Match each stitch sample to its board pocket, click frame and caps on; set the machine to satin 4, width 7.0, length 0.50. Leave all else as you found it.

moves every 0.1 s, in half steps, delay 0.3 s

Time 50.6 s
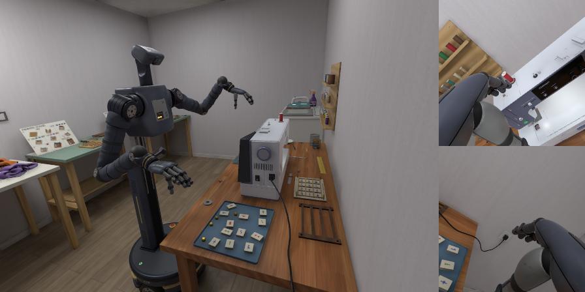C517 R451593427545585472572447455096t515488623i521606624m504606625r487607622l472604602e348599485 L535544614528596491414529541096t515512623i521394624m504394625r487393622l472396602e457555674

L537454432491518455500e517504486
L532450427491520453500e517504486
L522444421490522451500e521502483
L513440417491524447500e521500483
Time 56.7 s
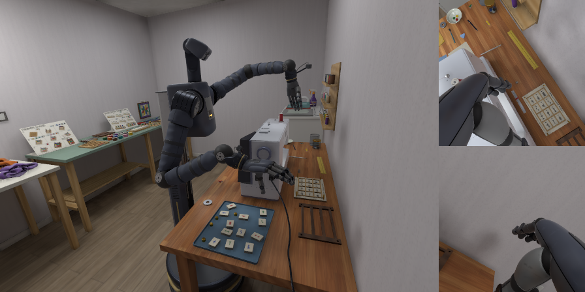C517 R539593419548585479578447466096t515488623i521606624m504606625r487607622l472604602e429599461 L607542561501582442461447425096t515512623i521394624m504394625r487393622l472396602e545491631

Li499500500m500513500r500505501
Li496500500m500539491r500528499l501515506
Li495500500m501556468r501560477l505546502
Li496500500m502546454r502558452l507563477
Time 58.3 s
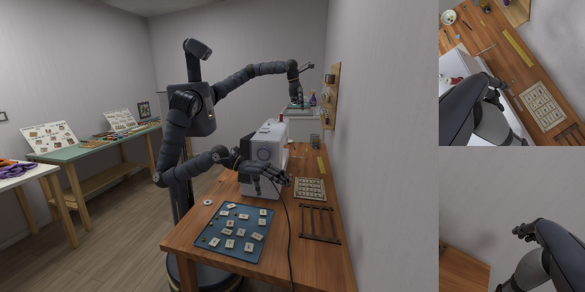C517 R533593415547585476576447462096t515488623i521606624m504606625r487607622l472604602e426599462 L609542554498582442458447426072t515512623i516395624m506456574r490460566l479461560e548491627

L500498498 B500500440
R498500499 B499500435
B499500429
L497500499 B500500425
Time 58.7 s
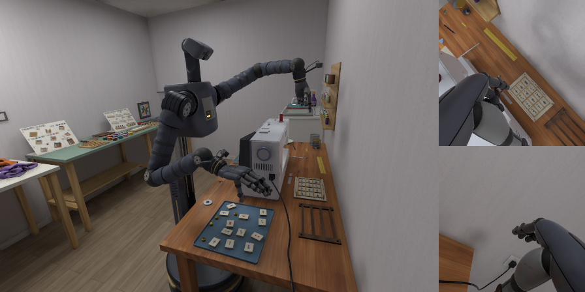C517 R514593404543585470570447452096t515488623i521606624m504606625r487607622l472604602e415599466 L609542530489582443448447433072t515512623i516395624m506456574r490460566l479461560e558491613

B500500421
B500500419
B500500416
B500500416
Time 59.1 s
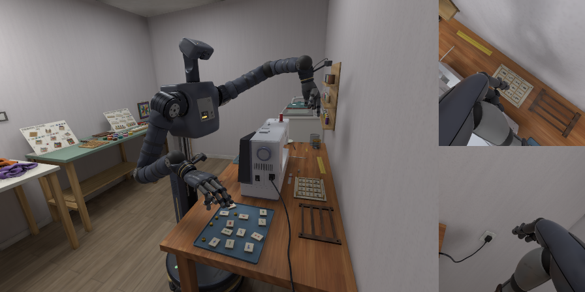C517 R478593393535585460556447436096t515488623i521606624m504606625r487607622l472604602e396599478 L601542492476582447433447448072t515512623i516395624m506456574r490460566l479461560e573491582

L497498500 B499500415
B499500416
B499500417
B500500420
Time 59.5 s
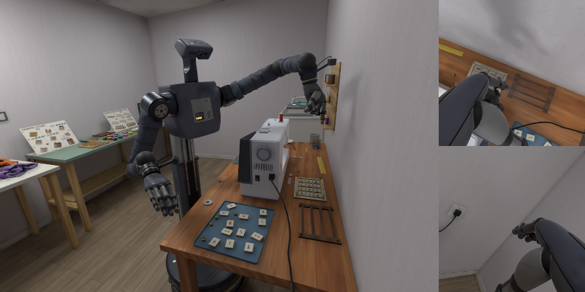C517 R441594390524585453539447424096t515488623i521606624m504606625r487607622l472604602e382599493 L584542456464582455422447466072t515512623i516395624m506456574r490460566l479461560e579491550

B500500423
R500500500 B500500427
L502500501 B500500432
B500500438
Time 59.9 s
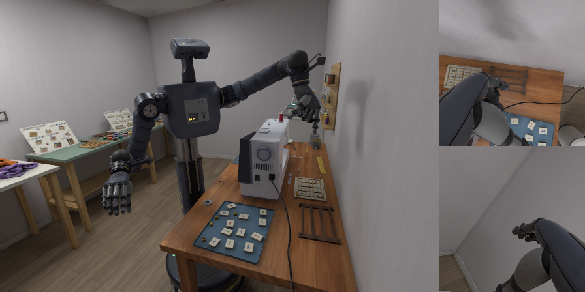C517 R405593397512585449520447417096t515488623i521606624m504606625r487607622l472604602e372599511 L559542427454582465416447485072t515512623i516395624m506456574r490460566l479461560e577491519

B500500444
B499500450
R503500499 B499500458
L501500503 B500500466
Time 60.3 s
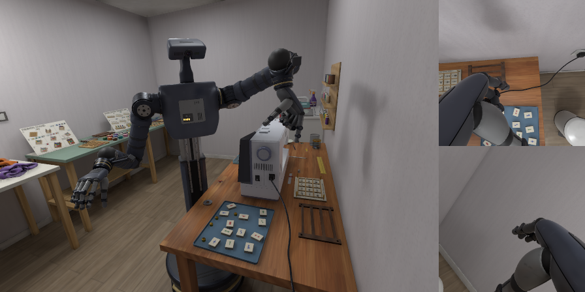C517 R381594407503585447506447415096t515488623i521606624m504606625r487607622l472604602e368599523 L538542410449582473415447500072t515512623i516395624m506456574r490460566l479461560e572491501

L503500503 B500500474
B500500481
R502498501 B500500490
R504498499
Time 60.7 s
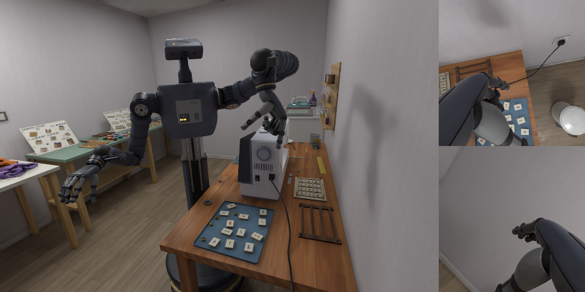C517 R364594417497585447495447415096t515488623i521606624m504606625r487607622l472604602e367599535 L521542401446582480416447510072t515512623i516395624m506456574r490460566l479461560e565491484

L502500500
hold
L502500500
R498500501
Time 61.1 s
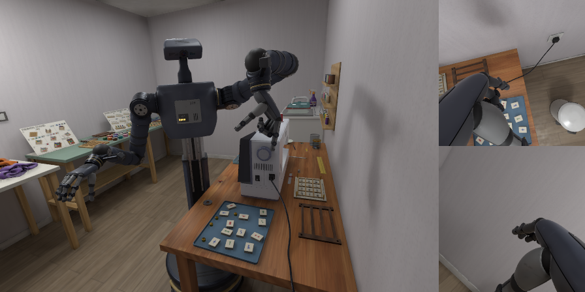C517 R362593418496585447493447415096t515488623i521606624m504606625r487607622l472604602e367599536 L519542399446582481416447512072t515512623i516395624m506456574r490460566l479461560e564491482

hold
hold
hold
E508506
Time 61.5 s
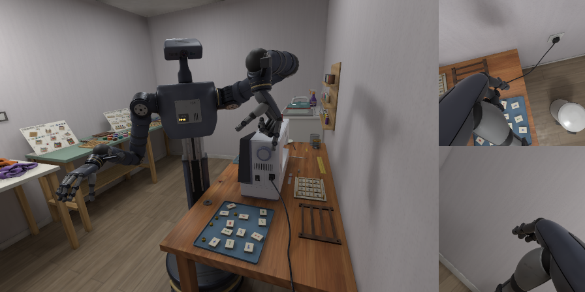C517 R362593418496585447493447415096t515488623i521606624m504606625r487607622l472604602e367599536 L519542399446582481416447512072t515512623i516395624m506456574r490460566l479461560e564491482

E530521
E557539
E572550
E565545
E542529
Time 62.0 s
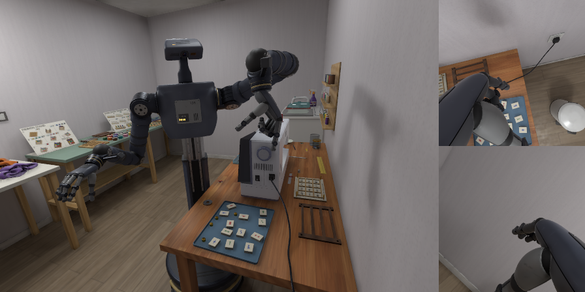C517 R362593418496585447493447415096t515488623i521606624m504606625r487607622l472604602e367599536 L519542399446582481416447512072t515512623i516395624m506456574r490460566l479461560e564491482

hold
hold
hold
hold
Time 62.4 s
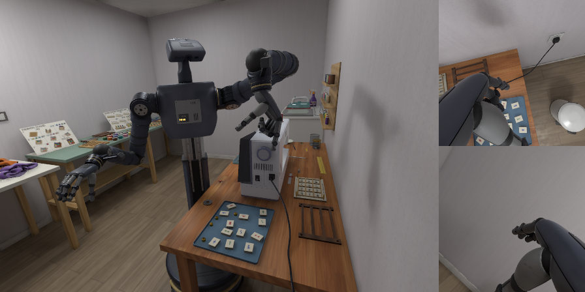C517 R362593418496585447493447415096t515488623i521606624m504606625r487607622l472604602e367599536 L519542399446582481416447512072t515512623i516395624m506456574r490460566l479461560e564491482

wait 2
L481514521500488500500t500494501i499511501
L462532544501474498500t500488501i499517499
L444546564502464497500t500487501i500515496
L433552574502458497500t500489498i500514486
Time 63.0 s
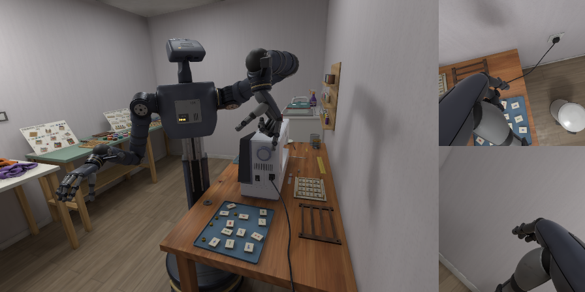C517 R362593418496585447493447415096t515488623i521606624m504606625r487607622l472604602e367599536 L519542400446582480416447511072t515512623i516395624m506456574r490460566l479461560e564491482

L427558579504454498500t500489492i500505492
L426560581504452498500t500488484i500503492e461482472
L425562583504450498500t501489490i500502500e449482465
L425560583503450499500t500487501i502515493m500500498r500499498l500500498e439488458
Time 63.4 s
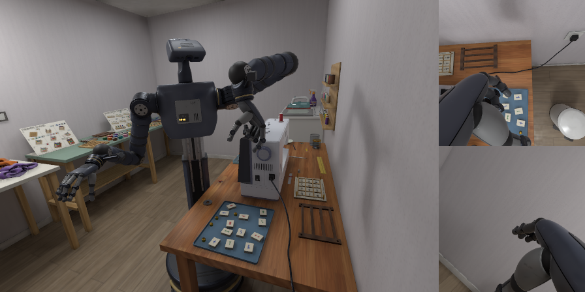C517 R362593418496585447493447415096t515488623i521606624m504606625r487607622l472604602e367599536 L506552413455583467415448487044t515496623i515418616m506456574r490460566l479461560e562489480

L425560583504450500500t499501500i500502496m500500499r499500500l500500499e430494453
L426558581506452499500t499499497i500500501
L430556576504454500500t500505493i499493500m500500501r500500501l500500501
L434552569504458500500
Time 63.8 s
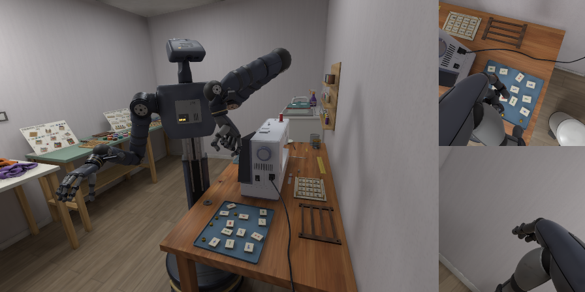C517 R362593418496585447493447415096t515488623i521606624m504606625r487607622l472604602e367599536 L491565430470584455425450457024t516481615i516427610m506456573r490460565l479461559e549486472

L447542556504466500500
L464530541502476501500
L481516521502486501500
hold
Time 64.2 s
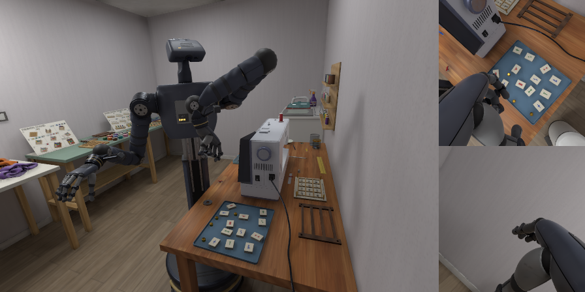C517 R362593418496585447493447415096t515488623i521606624m504606625r487607622l472604602e367599536 L477577445486586450442452434032t516485608i516421609m506456574r490460566l479461560e533488462

hold
hold
hold
hold
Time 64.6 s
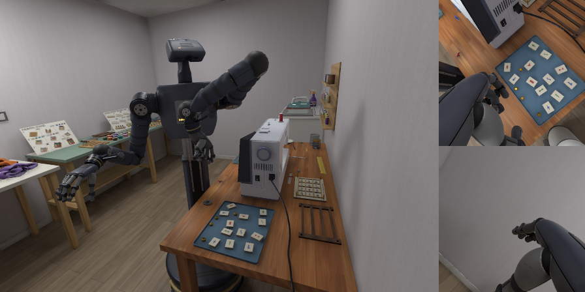C517 R362593418496585447493447415096t515488623i521606624m504606625r487607622l472604602e367599536 L473580449491586450448453429032t516486608i516421609m506456574r490460566l479461560e529489461

L523514501506496502500
L552530500515490503500
L578544498524484504500
L592552497528482504500
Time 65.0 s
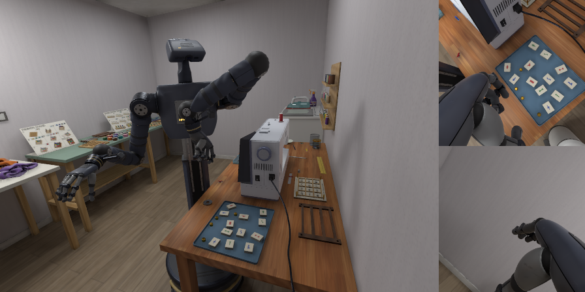C517 R362593418496585447493447415096t515488623i521606624m504606625r487607622l472604602e367599536 L474580449490586450449453428032t516486608i516421609m506456574r490460566l479461560e530489461

L600556500530482505500e584546525
L600558500530482505500e574544529
L601558498529484507500e578562534
L601562498529484507500e576576537
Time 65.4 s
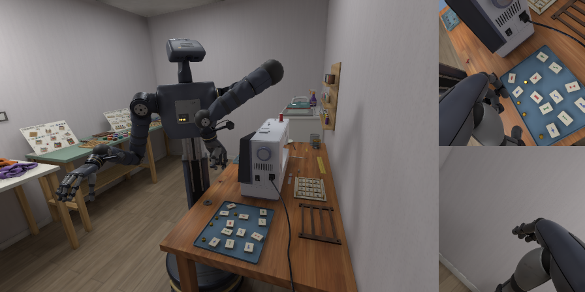C517 R362593418496585447493447415096t515488623i521606624m504606625r487607622l472604602e367599536 L491590450492594466459466416032t516486608i516421609m506456574r490460566l479461560e544497463

L598568499529484507500e563580536
L591578499526486507500e544584528
L578588498522490507500
L562598500517492506500
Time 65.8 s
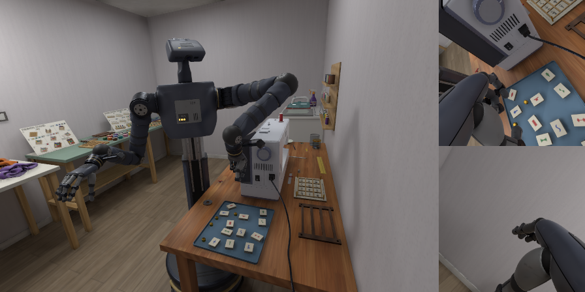C517 R362594418496585447493447415096t515488623i521606624m504606625r487607622l472604602e367599536 L512604450490598486471483406032t516486608i516421609m506456574r490460566l479461560e560510470

L545606500512494503500
L529612500506496502500
L514610500
L504600500500500500500
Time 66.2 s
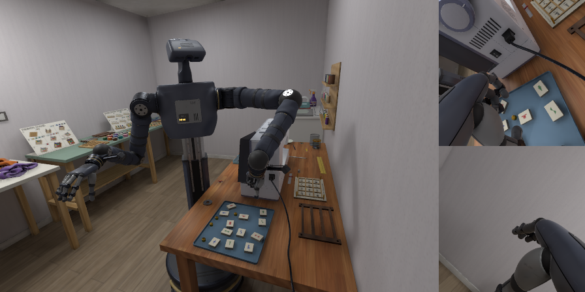C517 R362593418496585447493447415096t515488623i521606624m504606625r487607622l472604602e367599536 L529626451485599502480499402032t516486608i516421609m506456574r490460566l479461560e566530474

L498578499
L498556499
L500530500
L500510500
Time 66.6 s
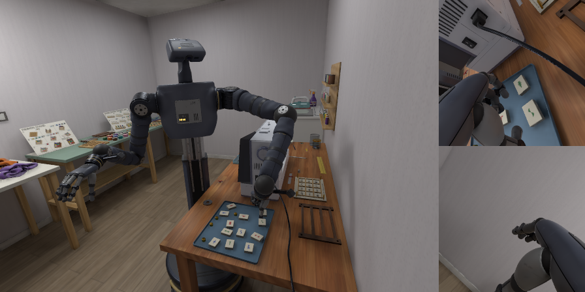C517 R362593418496585447493447415096t515488623i521606624m504606625r487607622l472604602e367599536 L531647451484599503480500402032t516486608i516421609m506456574r490460566l479461560e559544471

L500500500
hold
L500500500
L504508500
L509518501
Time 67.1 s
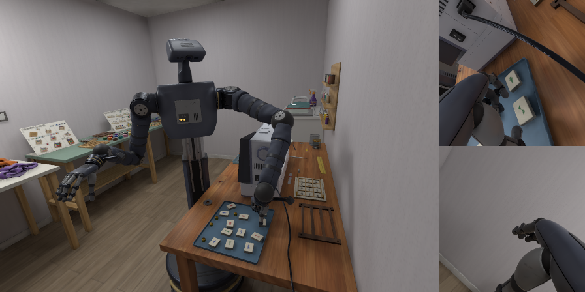C517 R362593418496585447493447415096t515488623i521606624m504606625r487607622l472604602e367599536 L531651451485599503480500402032t516486608i516421609m506456574r490460566l479461560e558547471

L506522502
L502520501
L500512500
hold
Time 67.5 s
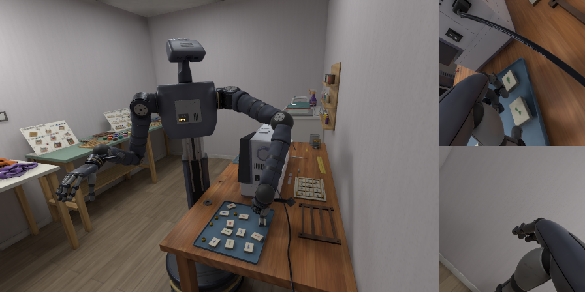C517 R362593418496585447493447415096t515488623i521606624m504606625r487607622l472604602e367599536 L532654451485599503480500402032t516486608i516421609m506456574r490460566l479461560e557548471

hold
hold
L500510500
L500518500
L499516502
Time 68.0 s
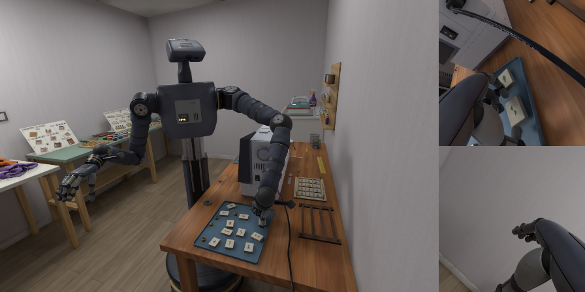C517 R362593418496585447493447415096t515488623i521606624m504606625r487607622l472604602e367599536 L532656451485599503480500402032t516486608i516421609m506456574r490460566l479461560e556550471

L500510500
hold
L500502500
hold
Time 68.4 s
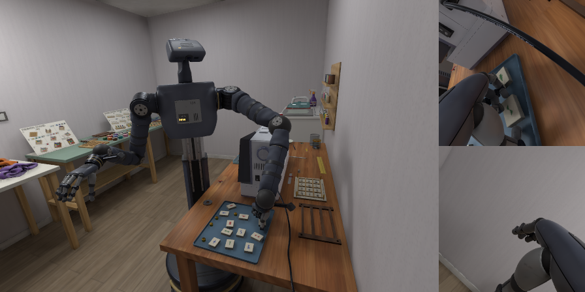C517 R362593418496585447493447415096t515488623i521606624m504606625r487607622l472604602e367599536 L532659451485599503480500402032t516486608i516421609m506456574r490460566l479461560e555552471

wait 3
L500504500
L500508500
hold
Li500500501
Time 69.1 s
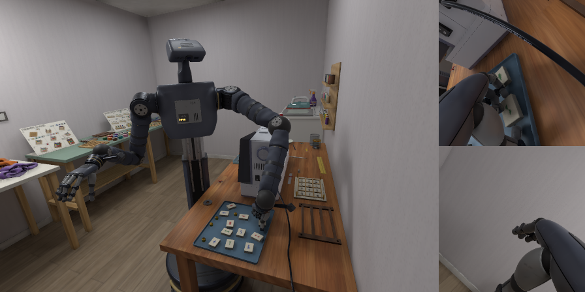C517 R362593418496585447493447415096t515488623i521606624m504606625r487607622l472604602e367599536 L532660451485599503480500402032t516486608i516421609m506456574r490460566l479461560e555553471

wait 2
L499498502i500500502
L498492503
hold
L499496502
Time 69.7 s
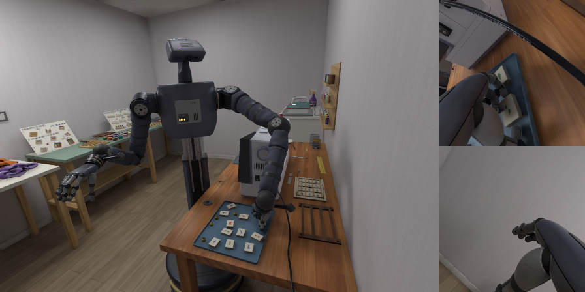C517 R362593418496585447493447415096t515488623i521606624m504606625r487607622l472604602e367599536 L532660451485599503480500402032t516486608i516421609m506456574r490460566l479461560e554553471

Li500500499
hold
Lt500496499i500503498
Lt501495498i501505498
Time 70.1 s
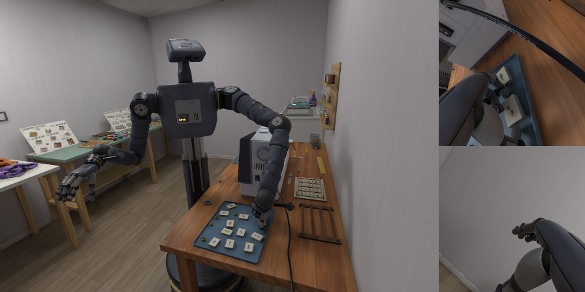C517 R362593418496585447493447415096t515488623i521606624m504606625r487607622l472604602e367599536 L531659452485599503480500402032t516486608i516421609m506456574r490460566l479461560e555552471

hold
Lt501496499i501505500
Lt500498500i500502500
Lt500495499i501504498m500500498r500500497l500499498
Lt500492498i501507497m500500497l501500497
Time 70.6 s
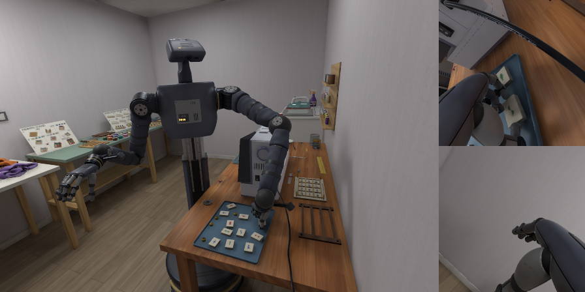C517 R362593418496585447493447415096t515488623i521606624m504606625r487607622l472604602e367599536 L531659452485599503480500402026t517481606i517425608m506456574r490460566l479461560e555552471

Lm500500497r500500497l501500497
L500496500t501492498i501507498m500500497r500500497l501500497
L500476500m500500497r500500497
L500452500m500500497r500500497l500500498e527472510
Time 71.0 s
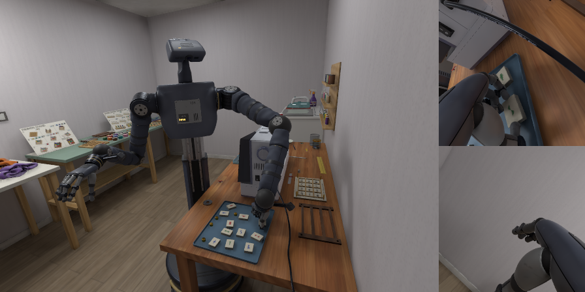C517 R362593418496585447493447415096t515488623i521606624m504606625r487607622l472604602e367599536 L531659452485599503480500402024t516480606i517426607m506456571r490460563l479461557e555552471

L502422501m500500497r500500497l500500498
L502398501
L503380499t500492498m500500497r500499497l500499498
L509374497502502501500
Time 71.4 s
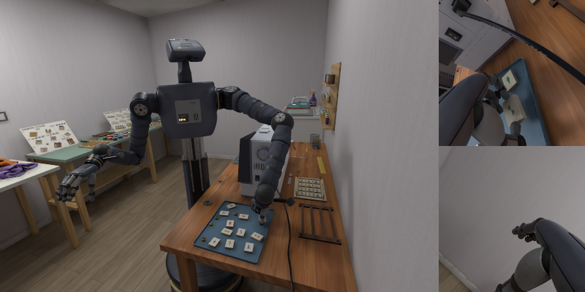C517 R362593418496585447493447415096t515488623i521606624m504606625r487607622l472604602e367599536 L531649452485599503480499402024t517480606i517426607m506456568r491460560l479461554e560546473

L536382492502504501500m500500497l500499498
L566400486501508498500m500499498r499499499l500499499
L597434479501510498500
L617466480502512501500
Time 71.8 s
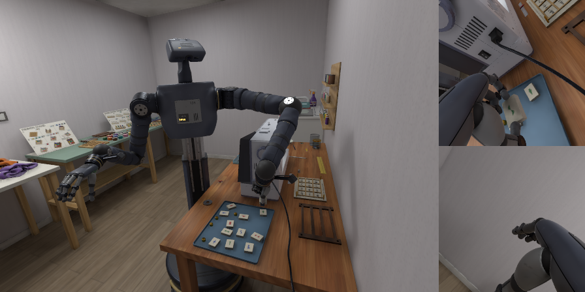C517 R362594418496585447493447415096t515488623i521606624m504606625r487607622l472604602e367599536 L535623451484599502479499402024t517480606i517426607m506456565r491459557l479460552e570531478

L623492505502512501500m500500499r500498499l500499499e528488537
L618510535501512498500e532492547
L599526568
L578536593500504500500e545518586
